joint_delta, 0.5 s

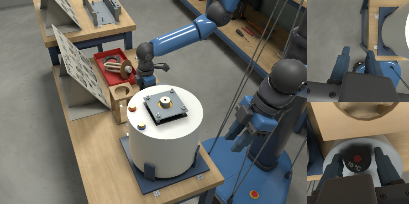R joints 13 11 65 0 -75 -8, 471 -308 812, 0 0 -100, -9 -100 0, 58. L joints 6 6 118 9 -104 -21, 517 227 1083, 36 -12 -93, -32 -95 0, 30. Torso joints 836. Base. Camera 955 526 1691, -38 -61 -69, -85 52 1

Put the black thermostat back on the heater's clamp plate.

R500498503500498500492
